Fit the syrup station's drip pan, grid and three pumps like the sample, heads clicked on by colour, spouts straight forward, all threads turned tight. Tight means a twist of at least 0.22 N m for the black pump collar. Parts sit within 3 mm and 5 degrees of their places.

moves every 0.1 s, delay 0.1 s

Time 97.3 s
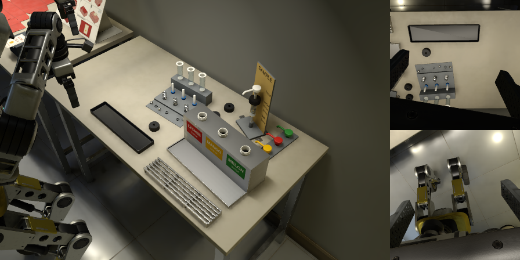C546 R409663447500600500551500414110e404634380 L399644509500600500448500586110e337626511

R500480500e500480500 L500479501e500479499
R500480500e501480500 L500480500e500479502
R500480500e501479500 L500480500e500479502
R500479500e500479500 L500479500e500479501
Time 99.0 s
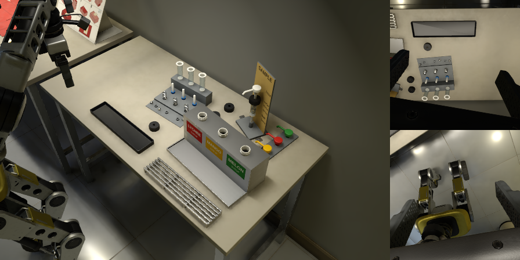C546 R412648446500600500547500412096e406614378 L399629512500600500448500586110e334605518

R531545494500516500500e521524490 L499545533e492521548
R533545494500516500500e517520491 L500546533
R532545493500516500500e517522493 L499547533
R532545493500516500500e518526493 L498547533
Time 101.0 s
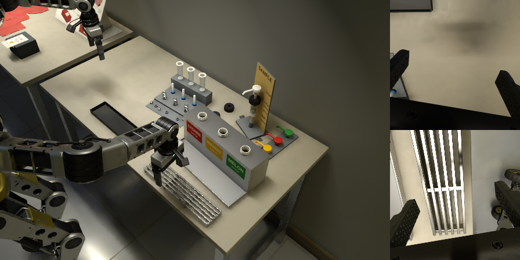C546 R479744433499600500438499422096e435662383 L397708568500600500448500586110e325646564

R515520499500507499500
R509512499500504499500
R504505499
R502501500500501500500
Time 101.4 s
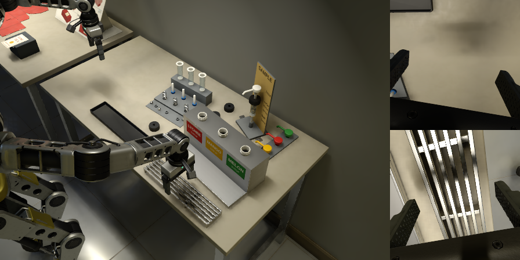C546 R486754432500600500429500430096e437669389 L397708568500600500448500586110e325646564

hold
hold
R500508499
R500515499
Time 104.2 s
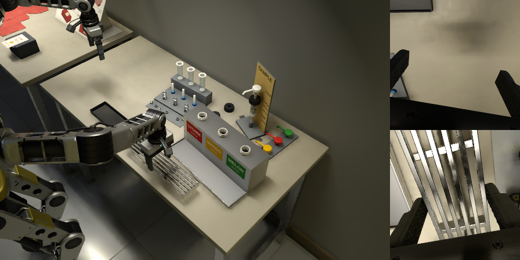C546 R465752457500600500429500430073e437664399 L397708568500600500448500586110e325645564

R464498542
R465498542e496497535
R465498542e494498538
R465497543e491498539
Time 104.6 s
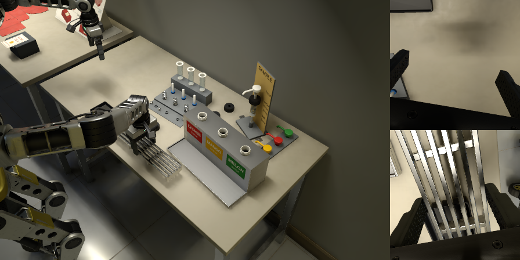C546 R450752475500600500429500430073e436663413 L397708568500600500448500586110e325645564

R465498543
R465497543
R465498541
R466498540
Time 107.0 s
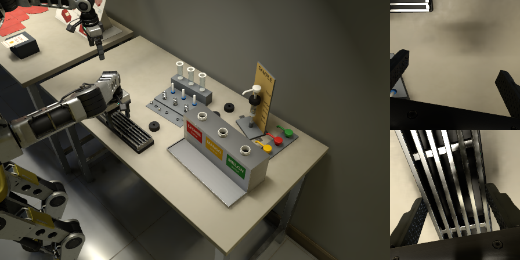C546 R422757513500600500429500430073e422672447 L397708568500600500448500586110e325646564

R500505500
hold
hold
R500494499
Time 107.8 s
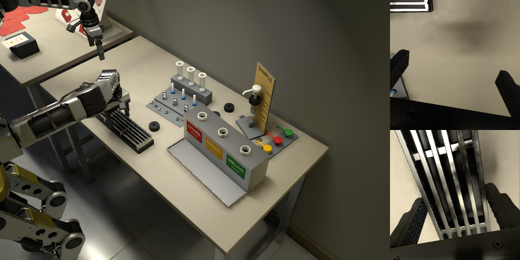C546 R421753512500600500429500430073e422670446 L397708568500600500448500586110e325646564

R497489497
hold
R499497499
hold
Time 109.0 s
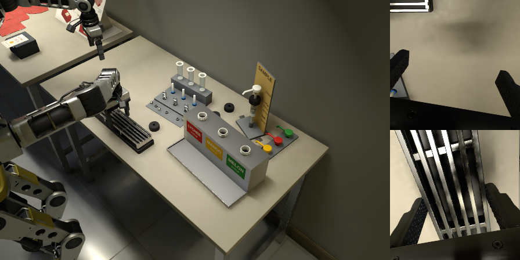C546 R421754513500600499429500430073e422670447 L397708568500600500448500586110e325646564

R500508499
R500510499
R500513499e496505505
R499513500
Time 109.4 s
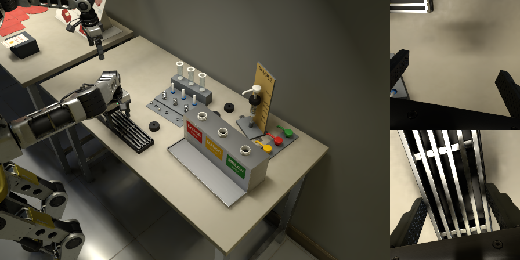C546 R422756513500600501429500430074e422672447 L397708568500600500448500586110e325646564

R499515500
hold
hold
hold
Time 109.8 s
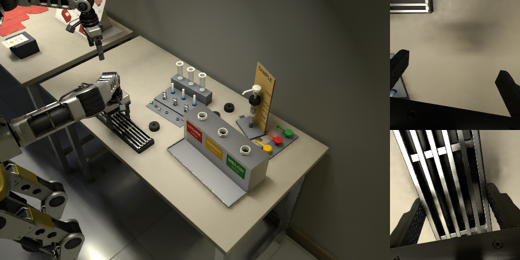C546 R421758513500600500429500430074e421672448 L397708568500600500448500586110e325645564

R501505499
R501504499
R501497499
R501489499
R499480499
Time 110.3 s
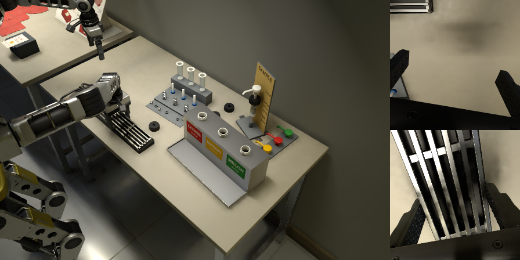C546 R421759513500600499429500430073e421672448 L397708568500600500448500586110e325645564

R497477497
R497482497
R497489497
hold
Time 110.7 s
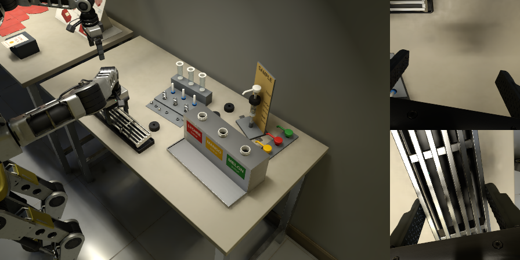C546 R421751512500600500429500430073e422667446 L397708568500600500448500586110e325645564

R499498499
hold
hold
R502502501498500501500
R503506502496500502500
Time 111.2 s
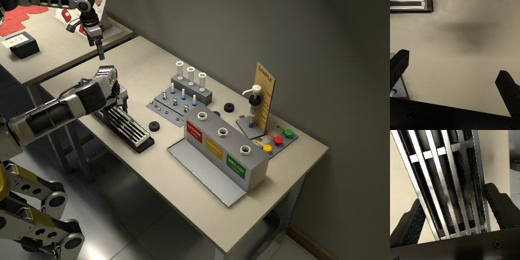C546 R420750512500600499429499430073e423666446 L397708568500600500448500586110e325645564

R503509504494500503500
R502509504494500503500
R502506502495500503500
R501504501
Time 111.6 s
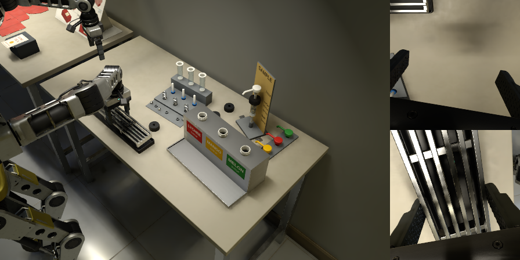C546 R421753513496600492429491430073e419672451 L397708568500600500448500586110e325645564

R501503501
R500503500
R500505500
R500508500499500500500
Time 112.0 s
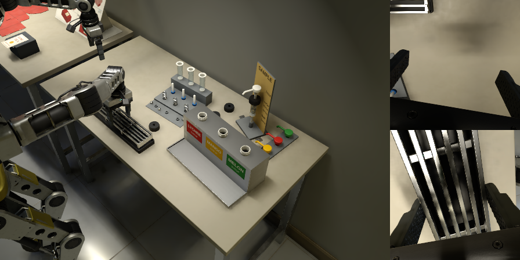C546 R422755513494599490429489430073e417674452 L397708568500600500448500586110e325645564

R500508500
R500506500
hold
hold
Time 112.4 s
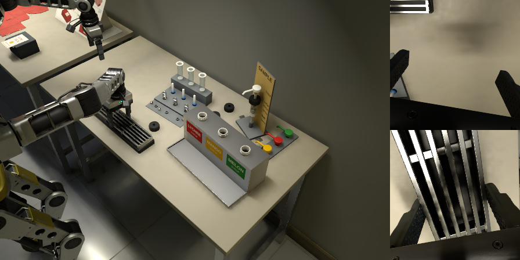C546 R422757513495599489429489431073e416676453 L397708568500600500448500586110e325645564

hold
hold
R500500499500499500500
R500498499
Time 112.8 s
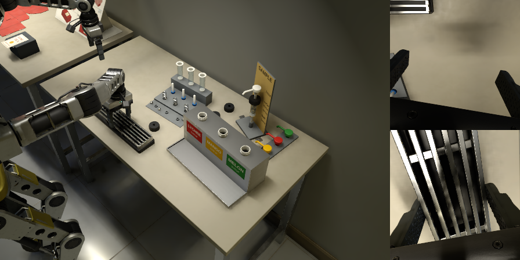C546 R422758513495599489429489430073e416676453 L397708568500600500448500586110e325645564

R499497498
R498498498501500499500
R498500498503500497500
R500502499504500496500
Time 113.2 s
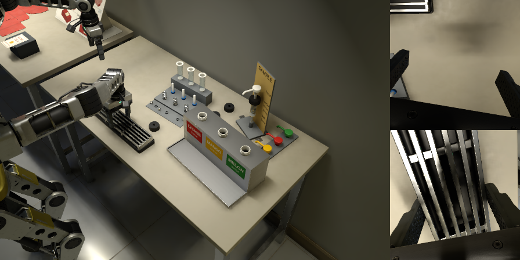C546 R421758513496599490430490430073e417675452 L397708568500600500448500586110e325645564

R501503500504500495500
R500503501504500495500
R500501500503500497500
hold
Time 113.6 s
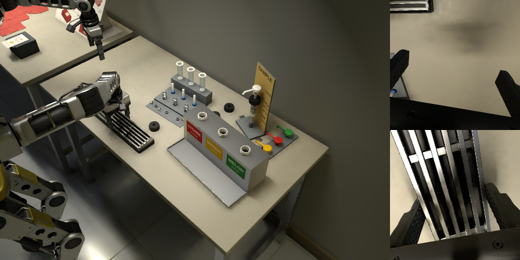C546 R421759513502600496429499429073e419673450 L397708568500600500448500586110e325645564

R500499500
hold
hold
hold
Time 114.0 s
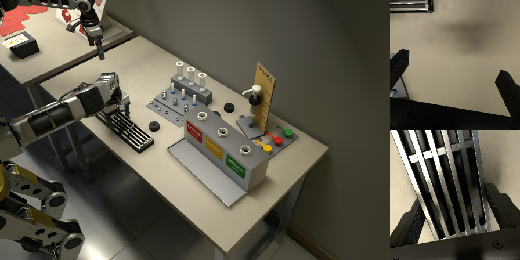C546 R421759513503600497429500429073e420673449 L397708568500600500448500586110e325645564

R500500500500500500510
R500500500500500500506
hold
hold
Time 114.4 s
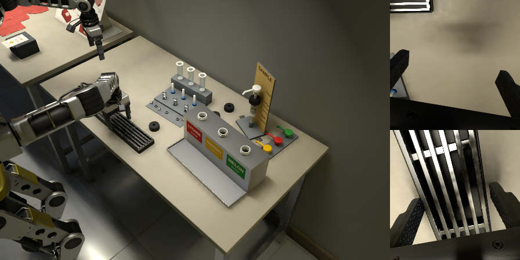C546 R421759513503600497429500429079e420673449 L397708568500600500448500586110e325645564

R500500500501500501525
R501499502503500502500
R501498502503500502500
hold
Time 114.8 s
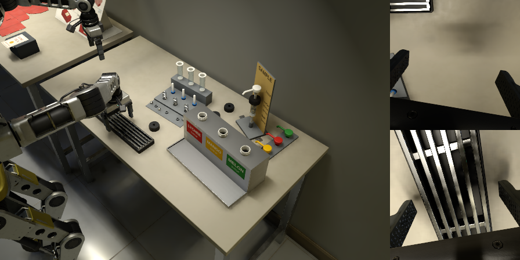C546 R422759513501600500429501430104e421673449 L397708568500600500448500586110e325645564

hold
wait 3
R500506500
R500512500
R499512500
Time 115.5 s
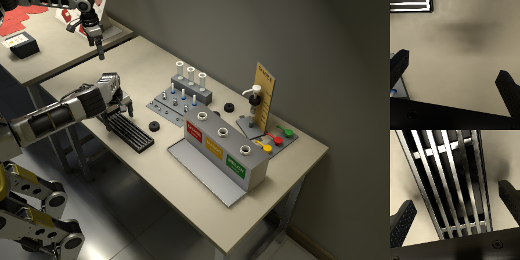C546 R422759513501600500429501430104e421673448 L397708568500600500448500586110e325645564

R500508500
R500505500
hold
hold
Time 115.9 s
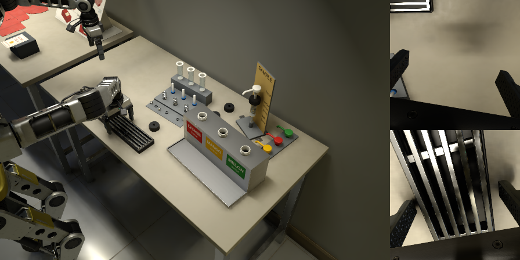C546 R422763513501600500429501430104e420676449 L397708568500600500448500586110e325645564

R500500500500500501474
hold
R500500500500500500500
hold
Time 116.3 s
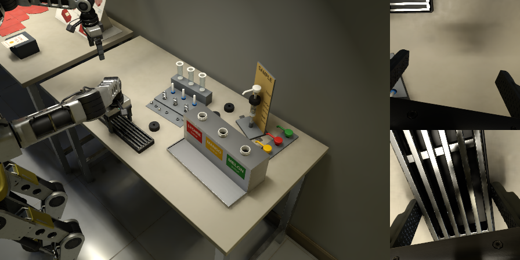C546 R422763513500600500429500429082e420676449 L397708568500600500448500586110e325645564

hold
R500500500500500500494
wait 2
R500490498 L500492500
R500478495 L500484500
R502465487 L500483499
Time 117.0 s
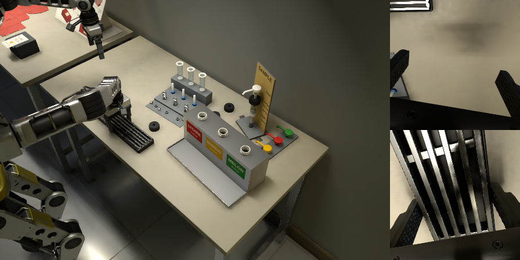C546 R421761513500600500429500429082e421675448 L397706568500600500448500586110e325645564

R502457477e515462478 L500488499
R503455469 L500494500
R502458464
R502460462
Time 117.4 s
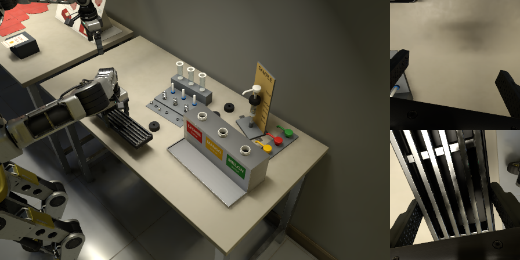C546 R422745502500600501429501429082e427661439 L397702568500600500448500586110e325644563

R503460461 L500500500
R503461462
R502462464
R502467469
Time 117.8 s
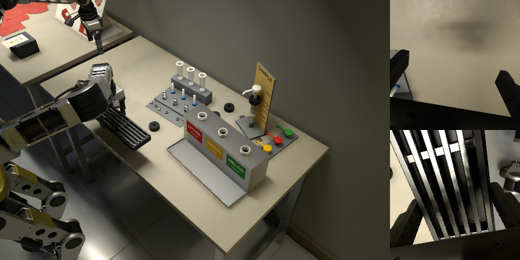C546 R423729486500600501429501429082e431648421 L397702568500600500448500586110e325644563

R502473475
R501482482
R500488489
R500494495
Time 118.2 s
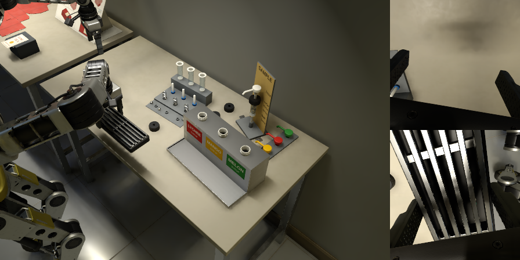C546 R424719476500600500429500429082e432642409 L397702568500600500448500586110e325644563

hold
hold
hold
B499500495
B498500485
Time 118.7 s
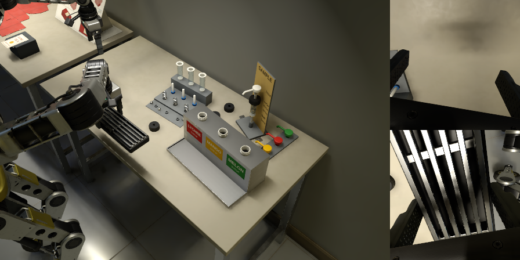C546 R424718476500600500429500430082e431642407 L397702568500600500448500586110e325644563

R500498500 B497500473
R501498499 B496500463
L501500499 B494500454
B493500445
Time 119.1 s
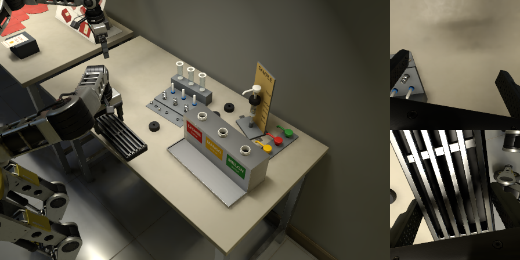C546 R425718466500600500423500436082e428642399 L407702560500600500456500590110e333644562

B492501437
R499499499 B491501430
L500500500 B491501425
L500499499 B490500421
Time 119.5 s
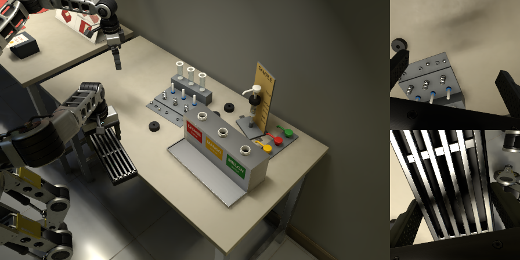C546 R425718445500600500412500452082e415642379 L425702541500600500474500597110e351644557

B490501419
R500498499 B490501419
R500498500 L499500500500501500500 B490501420
R500498500499500500500 B490500422
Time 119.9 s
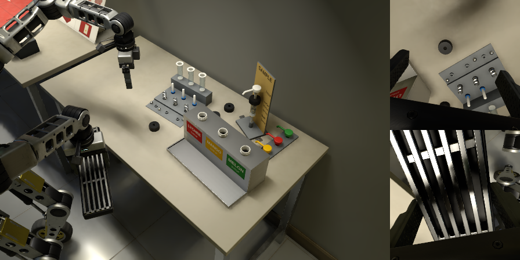C546 R418718419500600500403500474082e394642358 L441702512500600500498500600110e374644545

B491500426
B492501432
R500499501 L500500501 B493501438
B493501446
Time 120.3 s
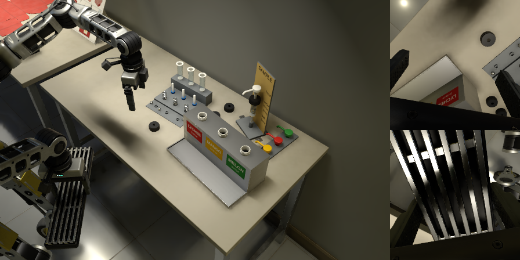C546 R408718397500600500400500495082e370642343 L450702483500600500520500598110e392644530

R500499501 B494500455
L500500501 B496500465
B497500475
R501498501 L500500502500499500500 B498500486
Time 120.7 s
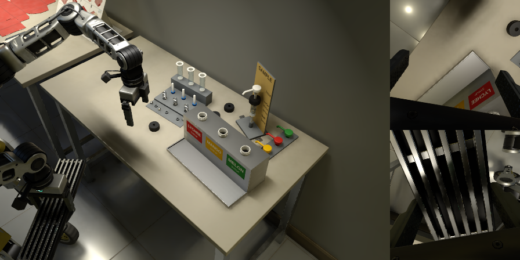C546 R400718386500600500400500508082e354642337 L452702466500600500532500595110e401644519

B501500496
R500498501 B509500501
B519500501
B530500500
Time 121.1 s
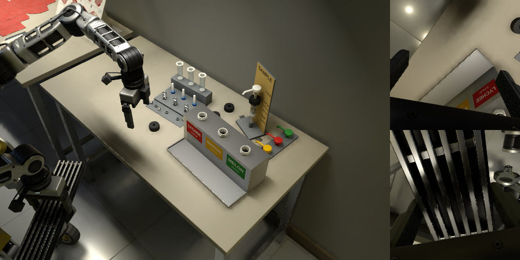C546 R400718385500600500400500509082e352642336 L454701464500600500533500595110e404644517

B539500499
B548500499
B555500500
L501501500 B561500500
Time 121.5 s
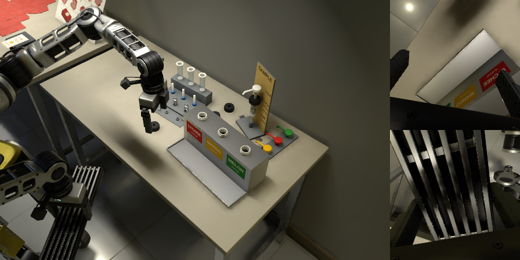C546 R417718379500600500400500509082e367642330 L471701458500600500533500594110e418644511

B565500500
B568500500
B569500500
B568500499
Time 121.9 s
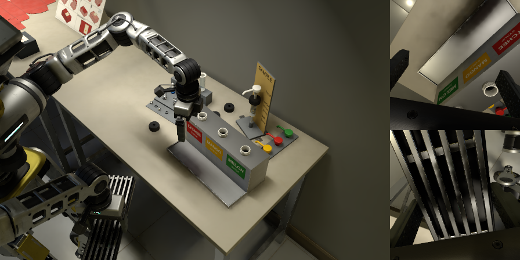C546 R444718370500600500400500509082e393642321 L498702449500600500533500595110e444644502

B566500499
B562500500
B557500500
B550500500
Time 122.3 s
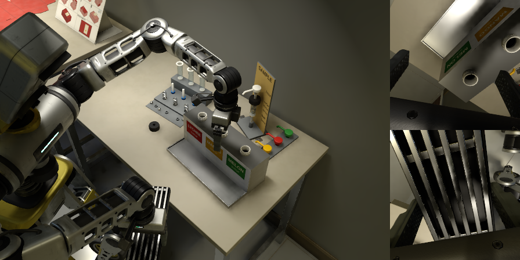C546 R470718360500600500400500509082e419642312 L524702440500600500533500594110e471644493

B542500500
B532500500
R499498501 B522500500
B512500500
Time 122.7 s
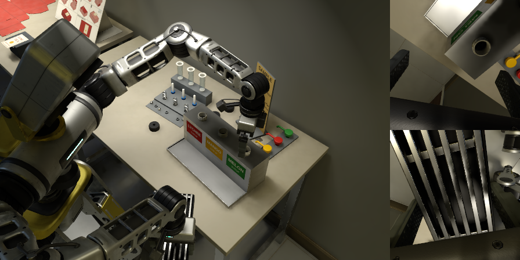C546 R486718355500600500400500509082e437642306 L540702434500600500533500594110e489644487

B505500503
B503500511
B506500522
B511500535
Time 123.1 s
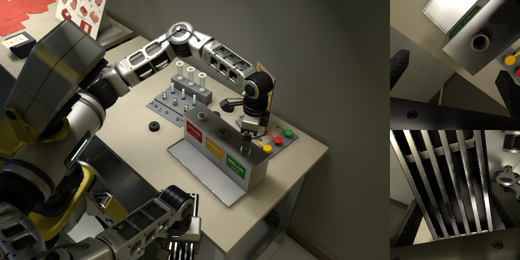C546 R489718356500600500400500507082e442642305 L541702436500600500531500595110e491644487

R501499501500499500500 L501500501 B516500546
R501499501e500497501 L500500502 B519501556
Re500497502 B521501564
B523502571
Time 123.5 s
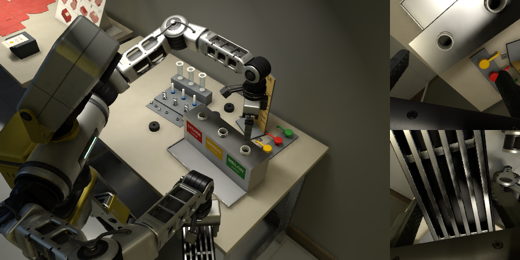C546 R503718368500600500400500492082e460641310 L542702455500600500517500599110e486644497

B524502575
B525502578
R500498501 B525502579
L499500501 B525502579
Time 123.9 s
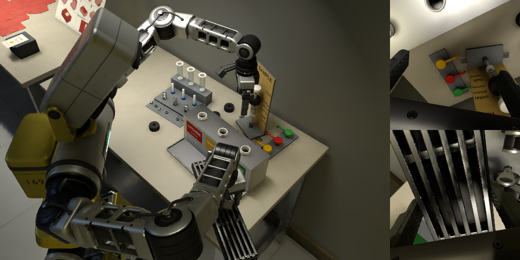C546 R520718390500600500405500470082e490641324 L539702484500600500494500600110e475644512

B524501575
B522501570
L500499499 B520501563
B518501555
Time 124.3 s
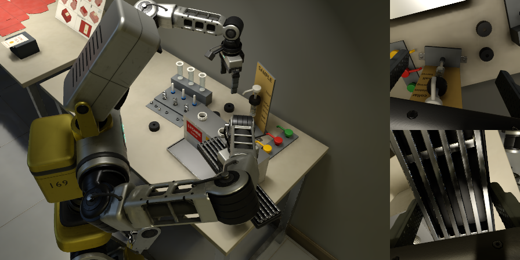C546 R531718415500600500413500450082e517641345 L529702511500600500473500596110e460644524

L500500499 B515501546
B511501535
L500500499 B507500523
R500498498 L500499499 B503500510
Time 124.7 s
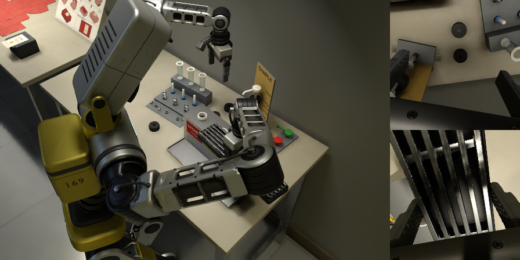C546 R534718430500600500420500439082e531641361 L521702525500600500461500592110e449644530

L501499498
hold
L500500500
hold
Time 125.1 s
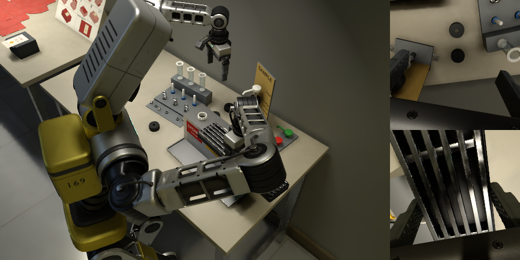C546 R535718431500600500421500439082e533641362 L520702526500600500460500592110e449644530

hold
hold
R496493501 L489501504
R491489503 L477502509
R480495508500499500500 L463503515
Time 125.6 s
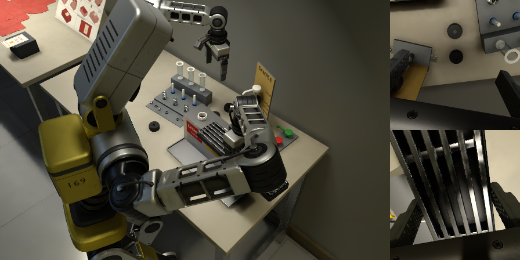C546 R534717431500600500421500439082e533641362 L518702527500600500460500592110e447644531

R471508512500498500500 L453504519
R465519514500498500500 L448505521
R464524515500498500500 L447505521
R467526513 L448505521e449520507
